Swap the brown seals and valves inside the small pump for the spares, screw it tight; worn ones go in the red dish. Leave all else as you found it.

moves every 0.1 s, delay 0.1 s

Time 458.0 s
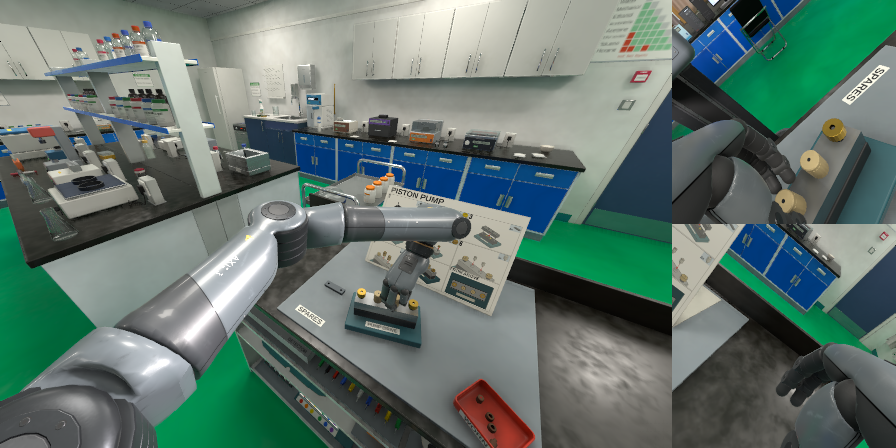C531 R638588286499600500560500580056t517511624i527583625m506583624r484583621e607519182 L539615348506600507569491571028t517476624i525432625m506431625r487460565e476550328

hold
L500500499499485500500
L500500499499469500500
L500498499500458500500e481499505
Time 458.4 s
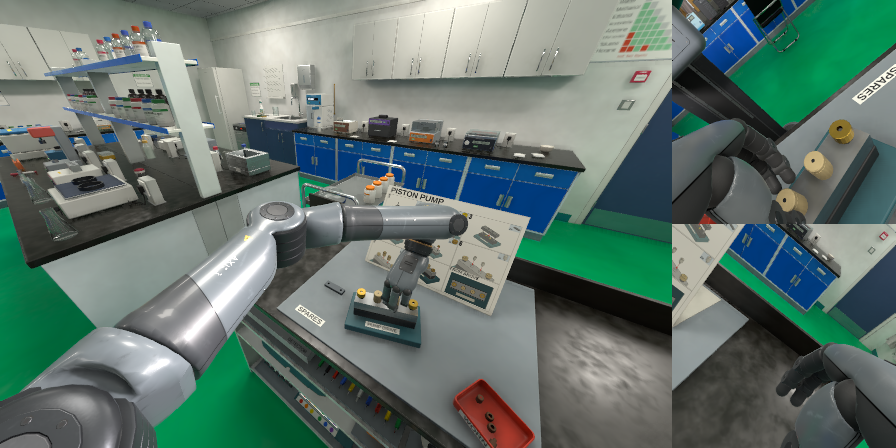C531 R638588286499600500560500580056t517511624i527583625m506583624r484583621e607519182 L539615347505600507563491577027t517475624i525432625m506431625r487460566e475550328

L500497499500451500500
L501496499500447500500e465494506
L501496500499446499500e460491505
L501497500499446499500e458490503
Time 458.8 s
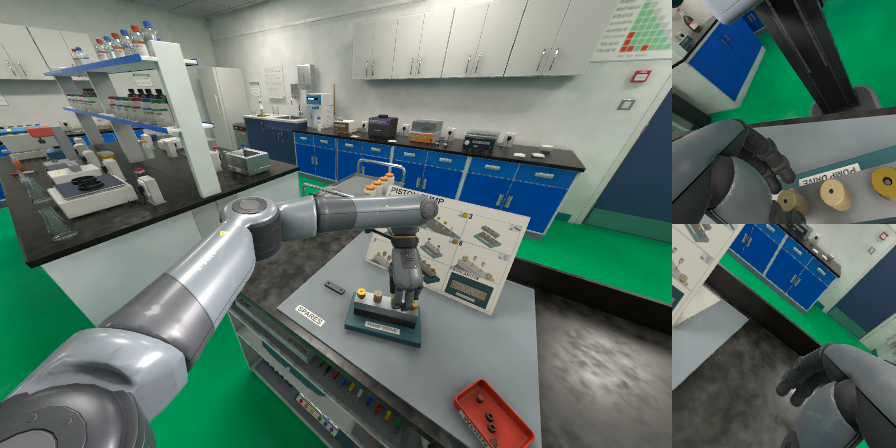C531 R638588286499600500560500580056t517511624i527583625m506583624r484583621e607519182 L540614347498600509487490599027t517475624i525432625m506431625r487460566e464550330

L502498500500446499500
L502499500500446499500
L502499500500447499500e466479494
L502498499500452499500e477471492
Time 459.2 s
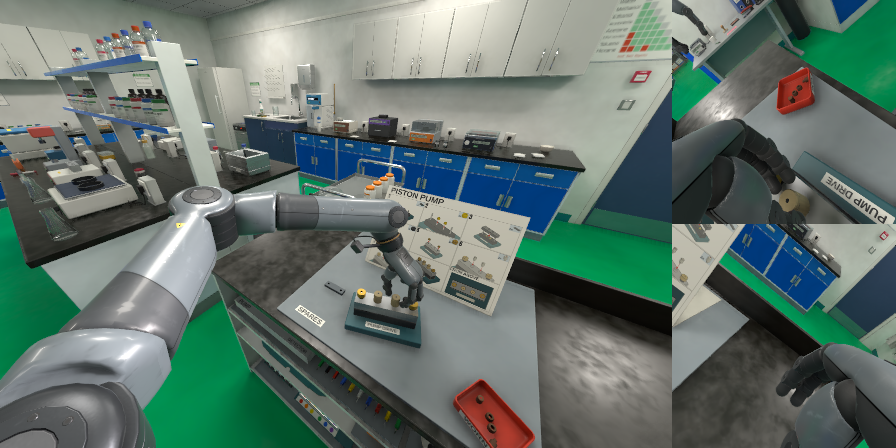C531 R638588286499600500560500580056t517511624i527583625m506583624r484583621e607519182 L540614346492600505419490557027t517475624i525432625m506432625r487460566e446545330

L502498499500457499500e486467491
L502499500500461499500
L501499500500464499500
L500500500500465499500
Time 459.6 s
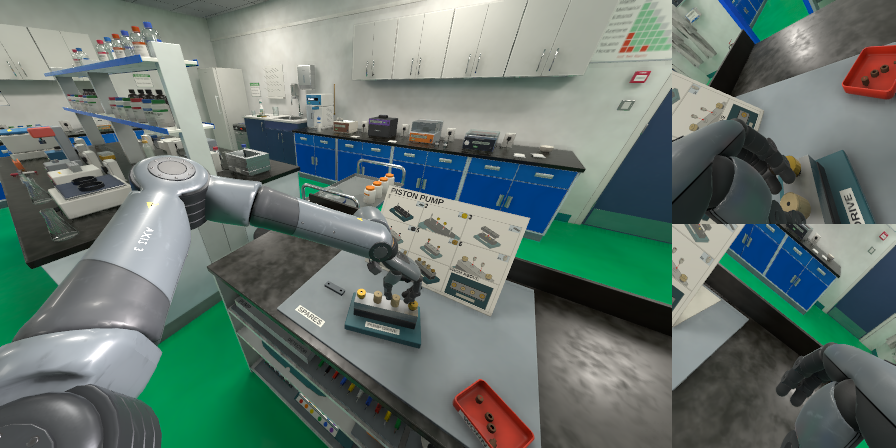C531 R638588286499600500560500580056t517511624i527583625m506583624r484583621e607519182 L541614346490599500401490503027t517475624i525432625m506432625r487460566e440532327

L500501499500464500500e494505500
L500502499499458500500e493527506
L499502502500452500500
L499502503500448500500
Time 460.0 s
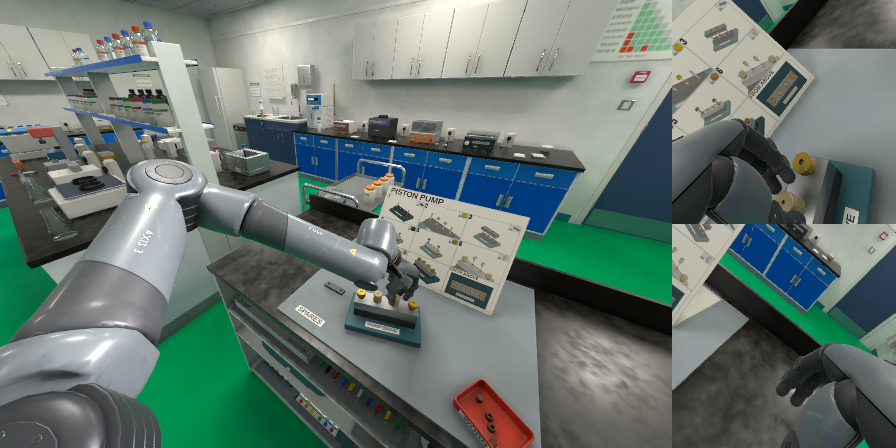C531 R638588286499600500560500580056t517511624i527583625m506583624r484583621e607519182 L541614346491599495415490449027t517475624i525432625m506432625r487460566e437533327

L500502502500447500500t500497500i500503500m500504500
L500503501500446500500t500495500i499506500m500506500e534503505
L499503501500447500500t500495500m500506500
L498502501501455501500t500495500i499506500m500506500
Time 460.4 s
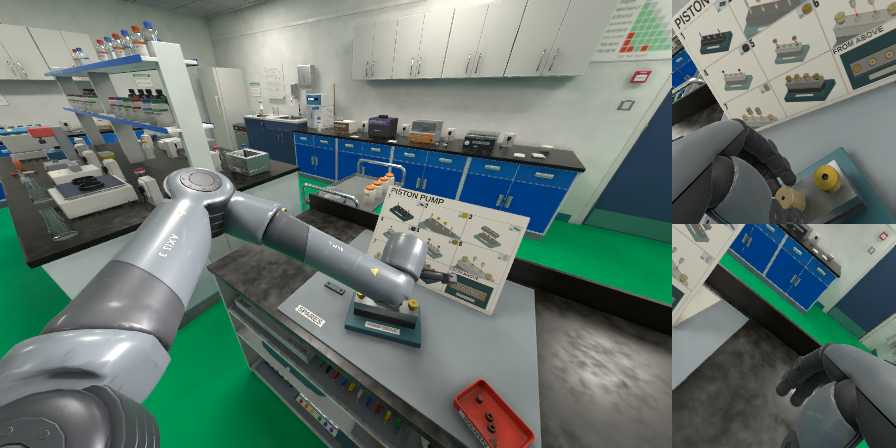C531 R638588286499600500560500580056t517511624i527583625m506583624r484583621e607519182 L541615347499600491486491401019t517471624i525436625m506436625r487460566e446537329

L499501500500467501500t500500499i499506500m500500499
L499501500500482501500t500498500i500502500m500502499
Lt501491498i500503499m500505498r500500499
Lt502484496i500506497m500509497r500500497
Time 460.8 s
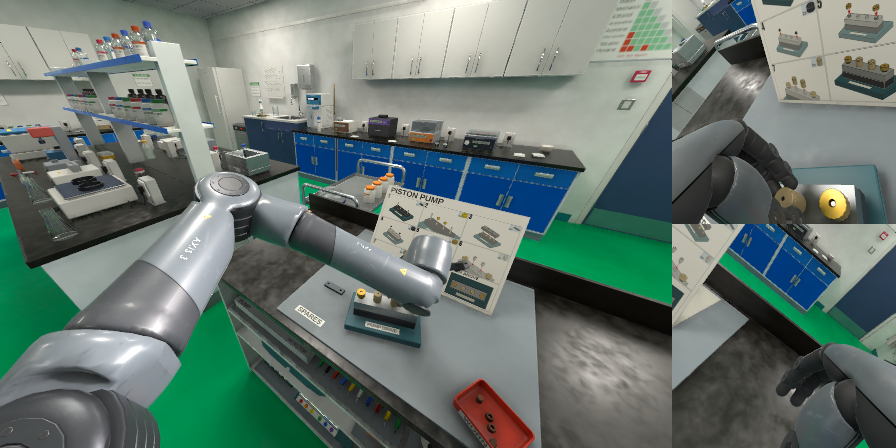C531 R638588286499600500560500580056t517511624i527583625m506583624r484583621e607519182 L540615347502600492527492404016t516471624i525439625m506437625r487460566e457539330

Lt502481494i499509496m500510496
L499500500500502500500r500500497
L500500500500514500500r500500497e489496500
L500500499500529500500r500500497
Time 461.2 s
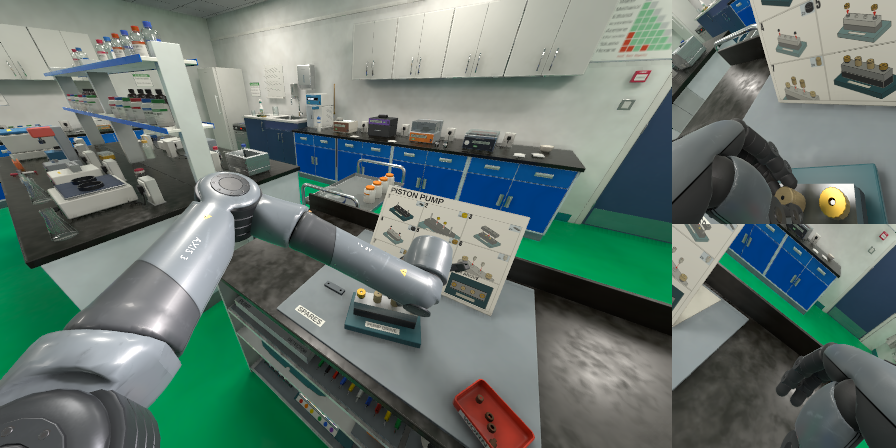C531 R638588286499600500560500580056t517511624i527583625m506583624r484583621e607519182 L540615347502600492524492403013t517469623i525439624m506438625r487460563e457539330

L501499499500542500500r500500497e471494498
L501499499499550500500
L501499498499554500500r500499497
L502499498500554499500e471495494
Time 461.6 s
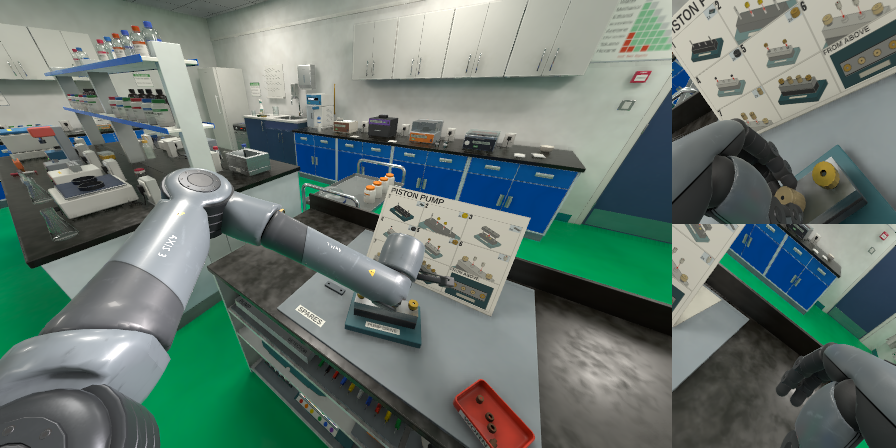C531 R638588286499600500560500580056t517511624i527583625m506583624r484583621e607519182 L541615347495600492460491409013t517468623i525439624m506438625r487460559e446537329

L502498498500550498500
L502497498500546499500r500499499e489488495
R501500499 L503497498501542499500
L502497499501538499500
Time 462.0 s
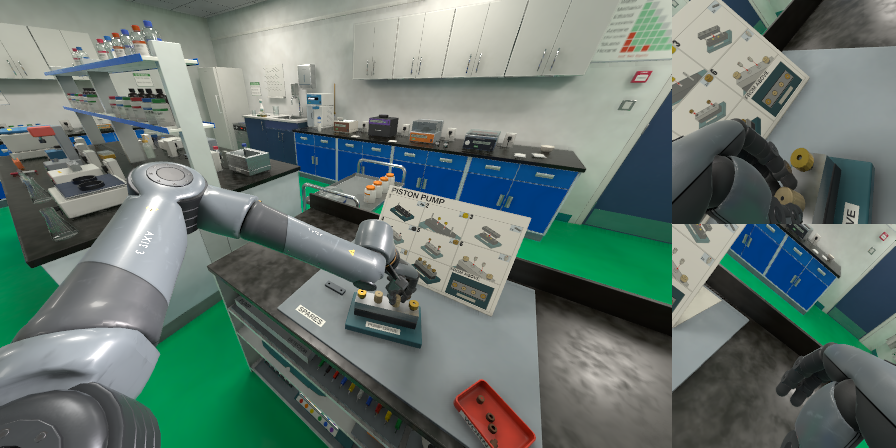C531 R639588286500600500560500580056t517511624i527583625m506583624r484583621e608519181 L541615346491600496409490460013t516469624i525440624m506439625r487458557e437534327

L502497499500536500500e507498501
L502497499500537500500
L501498499500540500500e510516506
L501498499500543500500
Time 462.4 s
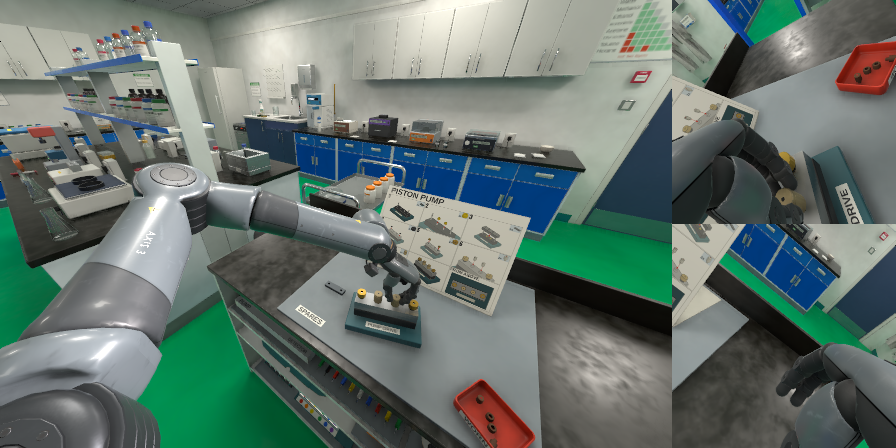C531 R638588286499600500560500580056t517511624i527583625m506583624r484583621e607519182 L540616346491600501402491515013t517469624i525440624m506439625r487458557e439535327

L500498499500547500500
L499499499500551500500e530523507
L499499499500554501500
L499500499500555501500e544515502
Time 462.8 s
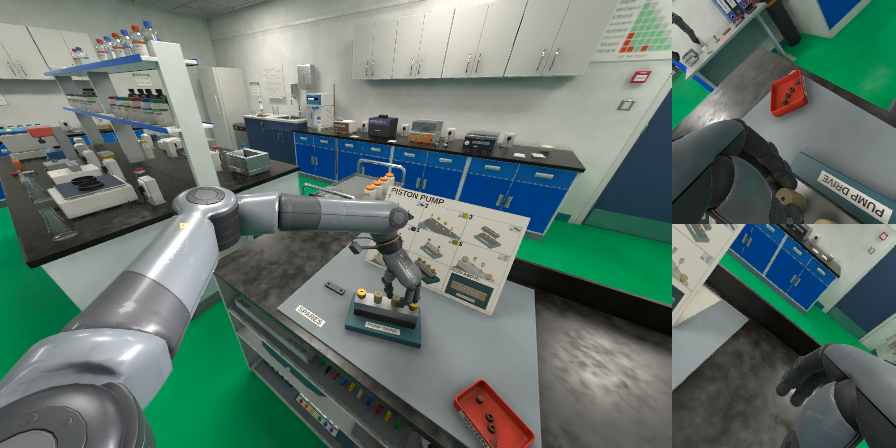C531 R638588286500600500560500580056t517511624i527583625m506583624r484583621e607519182 L540615346495600507436491577013t517469624i525440624m506439625r487458557e448545330

R500500500 L499500499500555501500
R500500500 L498500499501555501500e542506496
L498500499501555501500
L499500499500554502500t500485495i500505498m500506497r500499500e535502492
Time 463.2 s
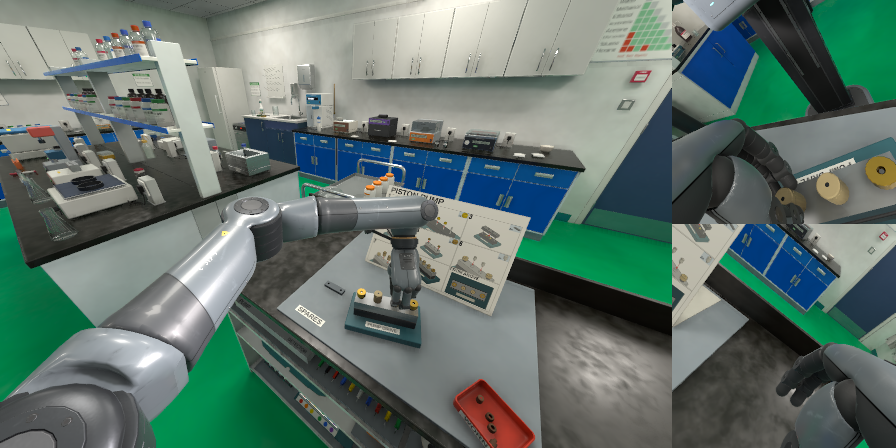C531 R638588286499600500560500580056t517511624i527583625m506583624r484583621e607519181 L539615347503600509513491599013t517469624i525440624m506439625r487458557e465549330

L499500499500545502500t500494498i500502499m500502499
L499500499501534501500t500501500i500499500m500499500r500501500
L499500498501520501500t500501500i500499500r500501500
Lt500501500i500498500m500498500
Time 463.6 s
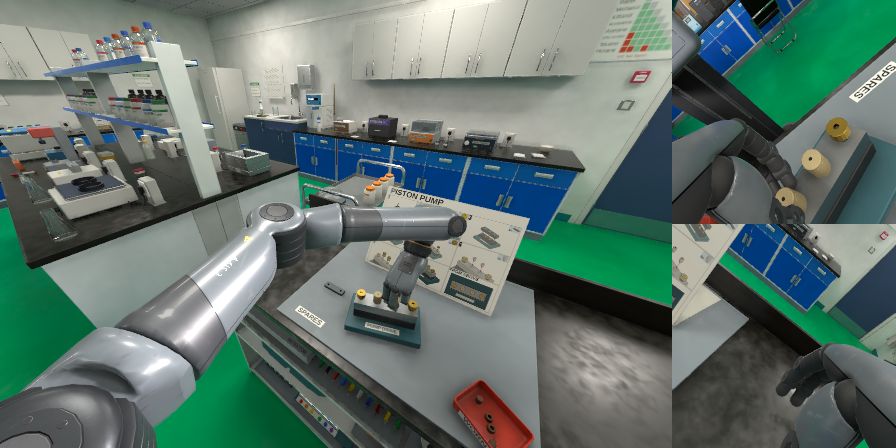C531 R638589286499600500560500580056t517511624i527583625m506583624r484583621e607519182 L539616348507600506567491574016t518471624i525439624m506439625r487458557e475551328

Lt499501500i500498500m500497500
L500500499500501501500t499504500i500495500m500494500r500500501
Lr500501505
Lt499502499i500496500r500502506
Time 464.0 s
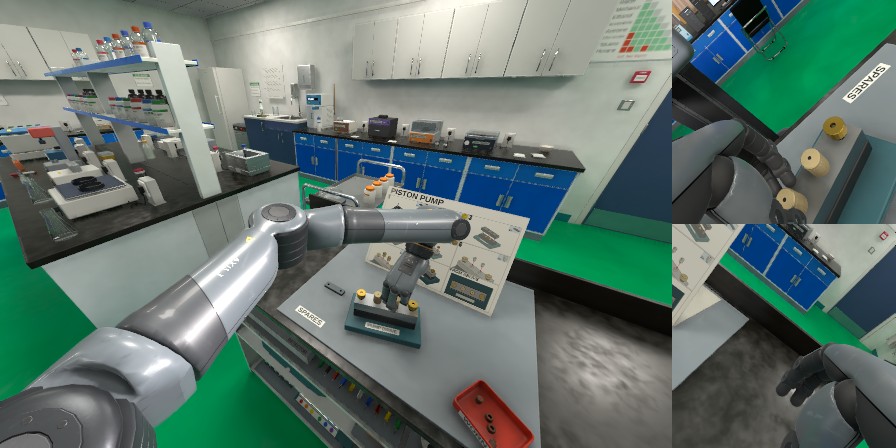C531 R638589286499600500560500580056t517511624i527583625m506583624r484583621e607519182 L539616347506600506570491571024t517475624i525435624m506434624r487458557e476551328

L499500500t499500500i500498501r500501506
Lt500499500i500498501r500500505
L499500501
L498500501r500500502
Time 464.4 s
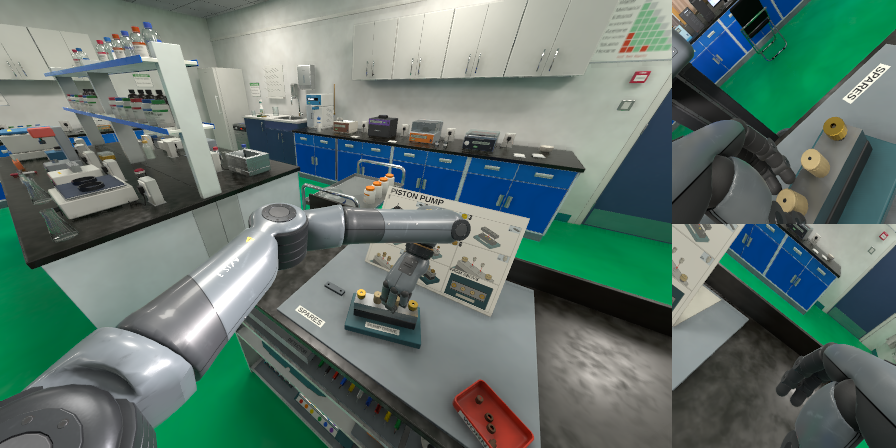C531 R638589286499600500560500580056t517511624i527583625m506583624r484583621e607519182 L539616347506600506570491571027t517475624i525432625m506432625r487460565e476551328

hold
hold
hold
L500500500500485500500
L500500499500469500500e490499503
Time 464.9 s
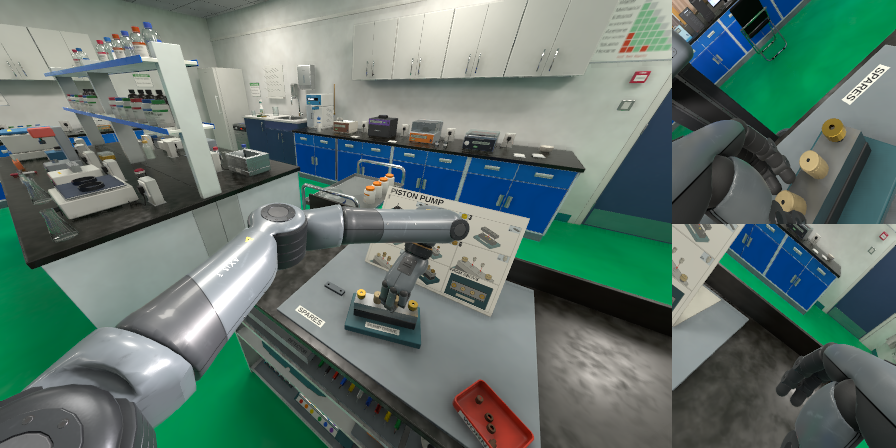C531 R638589286499600500560500580056t517511624i527583625m506583624r484583621e607519182 L539616348506600506570491571027t517475624i525432625m506432625r487460566e476551328

L500498499500457500500
L500496500500450500500e474496507
L500496499499447500500e465495506
L501497499499446499500e460492505
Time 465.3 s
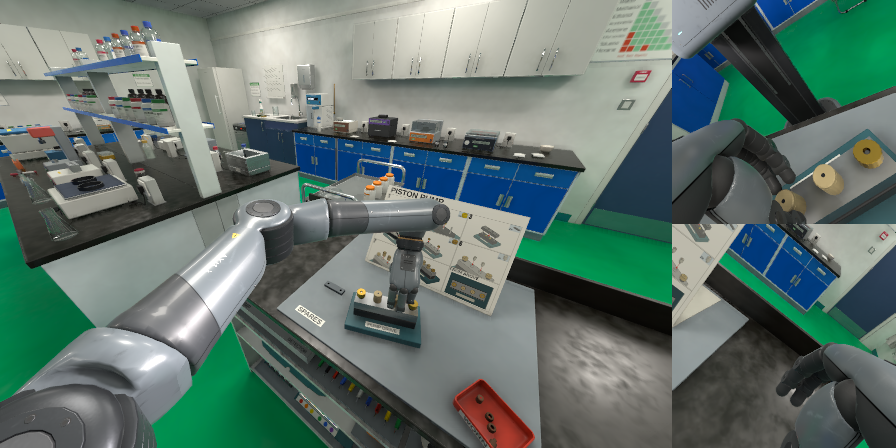C531 R638588286499600500560500580056t517511624i527583625m506583624r484583621e607519182 L539615347501600509517491598027t517475624i525432625m506432625r487460566e468550330

L502498499500446499500
L502498500500445499500
L502498500499446499500e461482496
L502499500499447499500
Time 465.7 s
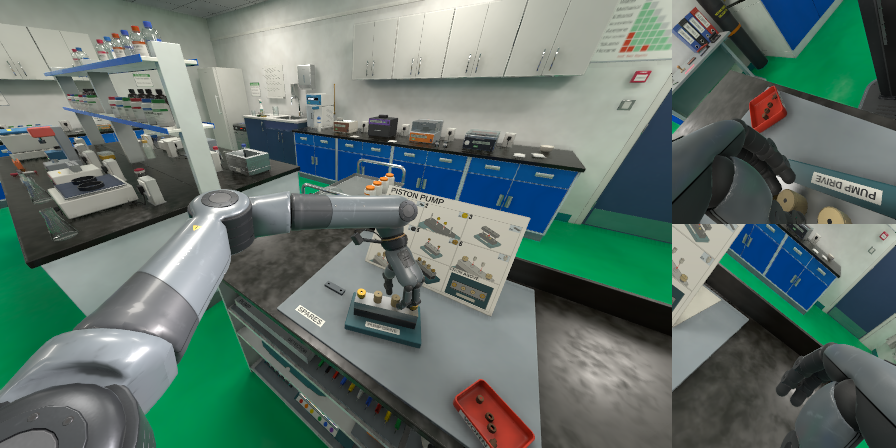C531 R638588286499600500560500580056t517511624i527583625m506583624r484583621e607519182 L540614347494599508440490579027t517475624i525432625m506432625r487460566e450546331

L502499500500452499500e477472492
L502499500500458499500
L502498500500460499500e493467490
L501499500500463499500
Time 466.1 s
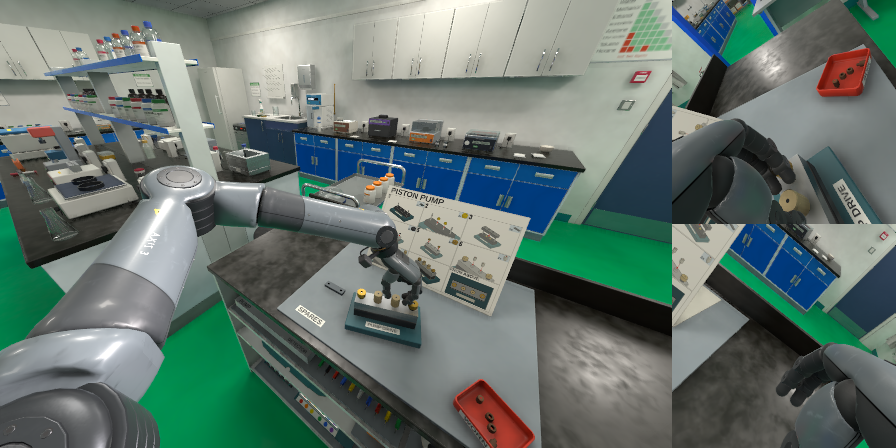C531 R638588286499600500560500580056t517511624i527583625m506583624r484583621e607519182 L540614346490600502402490518027t517475624i525432625m506432625r487460566e440535328

L500499500500466499500
L500501499500466500500e496499499
L500502499499461500500e490521505
L499502501500454500500e495529508
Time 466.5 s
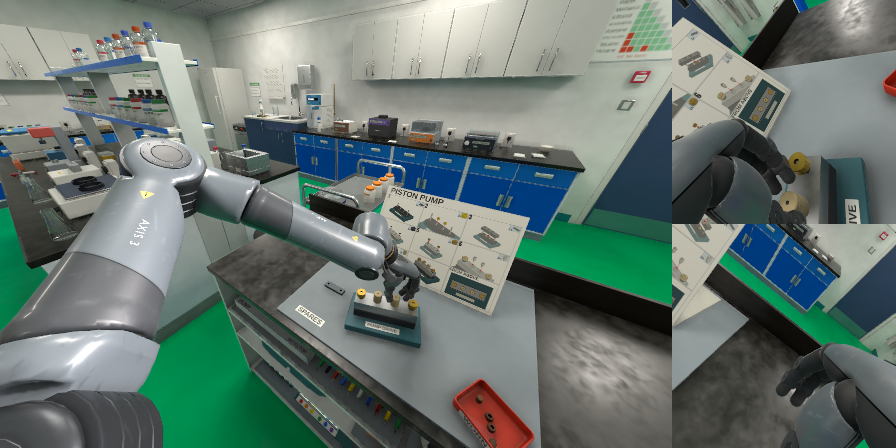C531 R638588286499600500560500580056t517511624i527583625m506583624r484583621e607519182 L540614346491600497407490466027t517475624i525432625m506432625r487460566e439527325

L499502503500450500500
L500503502500448500500t500498500i500503500m500502500e523507506
L500503501500446500500t500494500i499506500m500505500
L499503502500446500500
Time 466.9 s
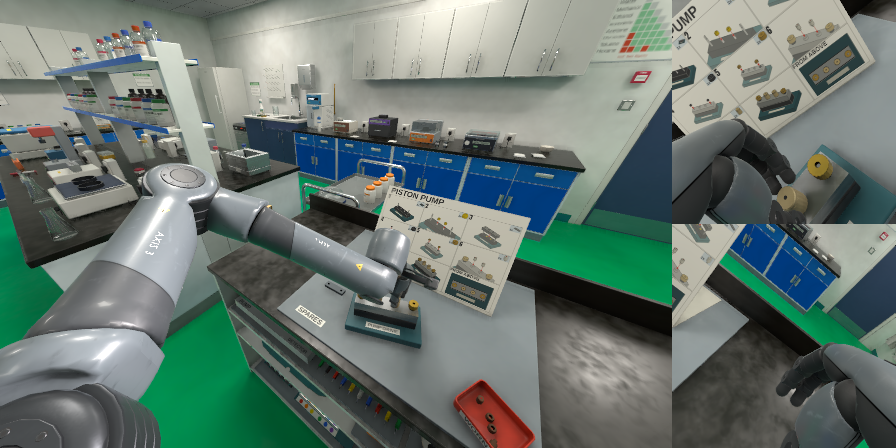C531 R638588286499600500560500580056t517511624i527583625m506583624r484583621e608519182 L541615347496600492454490412026t517475624i525432625m506433625r487460566e443535328

L498503501500454501500t500495500i499506500m500505500e535502502
L498501500500464501500t500500499i499506500m500505500
L499500500500479501500i500501500m500505500
L500501500500492501500t502485496i499508497m500505497
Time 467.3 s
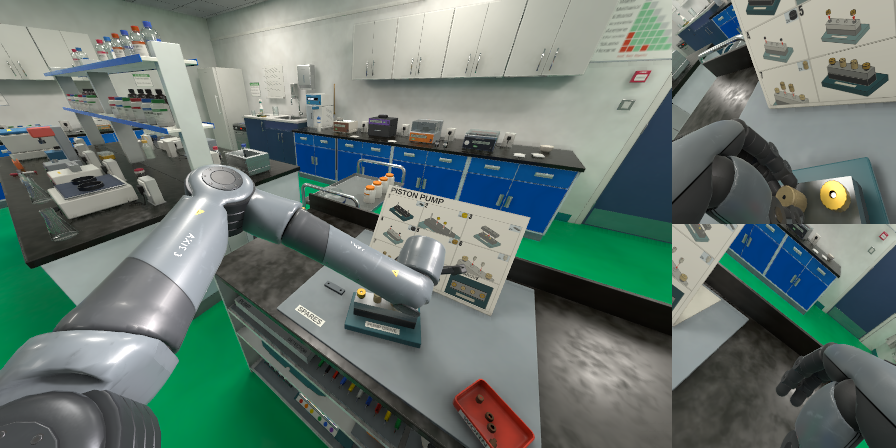C531 R638588286499600500560500580056t517511624i527583625m506583624r484583621e607519182 L540615347502600492521491403016t516471624i525438626m506438625r487460566e456536329

L500500499t504468488i499516493m500512493r500500497
Lt505460482i498520491m500516491
L499500500500501500500t504467486i499517493m500513493r500500497
L499500500500511500500m500514493r500500497
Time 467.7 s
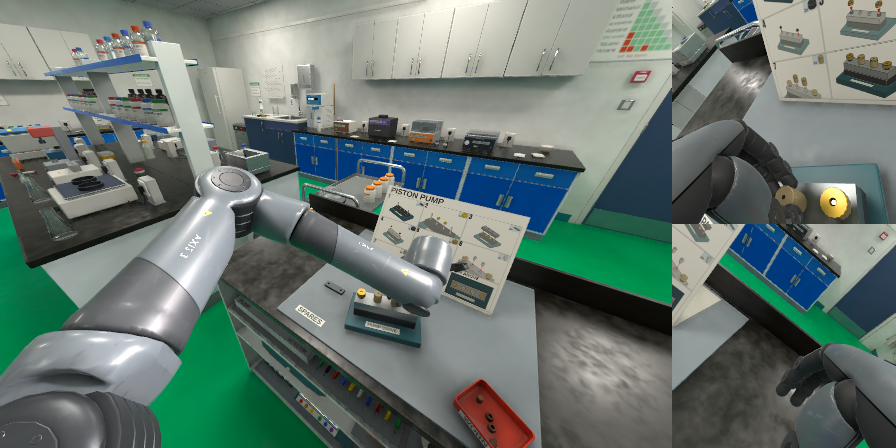C531 R638588286499600500560500580056t517511624i527583625m506583624r484583621e607519182 L540615347502600492528492404013t516469623i525440625m506440624r487460565e458537329

L500500499500523500500t505468486r500500497
L500500499500534500500r500500497e475496499
L501500499499543499500t506464483i498520492m500516492r500500497
L501499498499547500500t507460480i498522491m500518491
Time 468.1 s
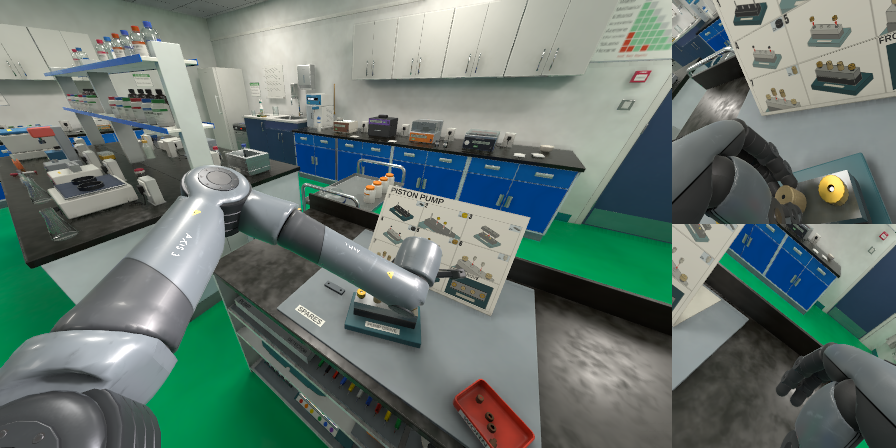C531 R638588286499600500560500580056t517511624i527583625m506583624r484583621e607519182 L540616347499600492497492400012t516468623i525439625m506440624r487460560e452536329

L501499498500548500500t507457476i498524489m500520489r500499498e471498496
L501499498500547499500m500521488
L501499497500547499500r500499499e484494495
L501498497500543499500t508458477r500499499
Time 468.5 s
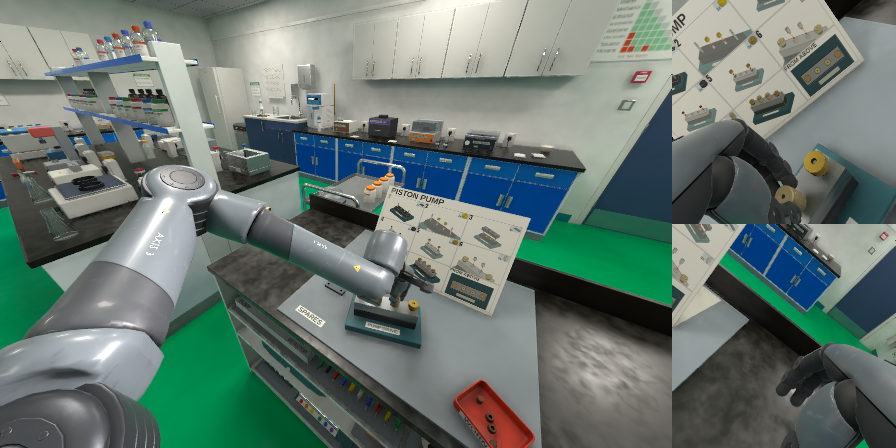C531 R638588286499600500560500580056t517511624i527583625m506583624r484583621e607519182 L540616347493600494432491427012t515468623i525439625m506439624r487459558e439536328

L502498497500539500500e501485496
L502497498500537500500
R501500498 L502497498500535500500
L502498498500534501500e501522506
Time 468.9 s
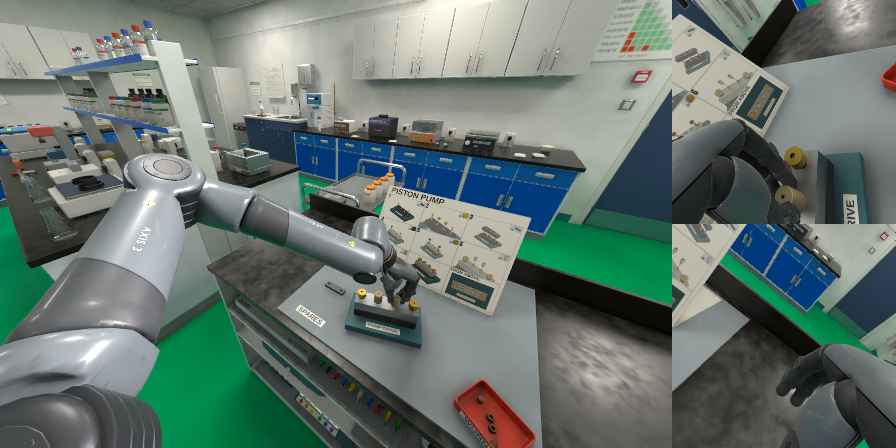C531 R638588286499600500560500580056t517511624i527583625m506583624r484583621e607519181 L540616346491600499403491479012t515468623i525440625m506439624r487458557e438531326

L501498498500532501500
L500498498500530500500
R500500500 L500498497500528500500
L500499497500528501500t510458477r500499500
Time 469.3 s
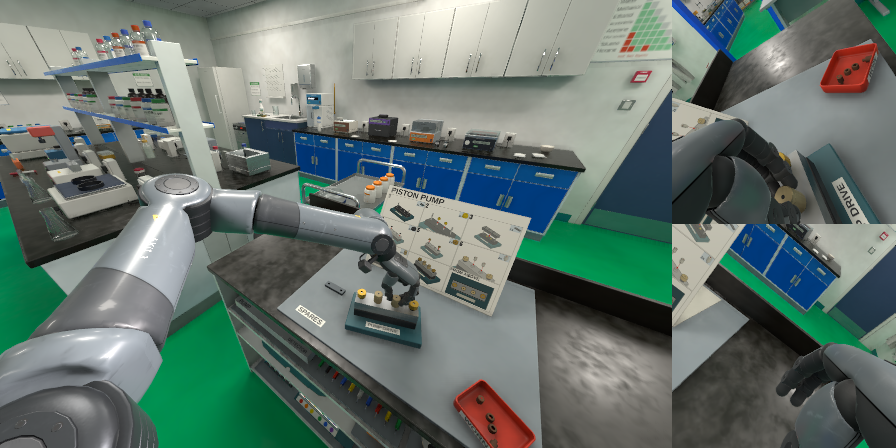C531 R639588285499600500560500580056t517511624i527583625m506583624r484583621e607518181 L540616346492600502403491522012t515468623i525440625m506439624r487458557e439540328

L500499497500528501500
L499499497499528501500
L499499497500528502500e521507503
L498499497500528502500
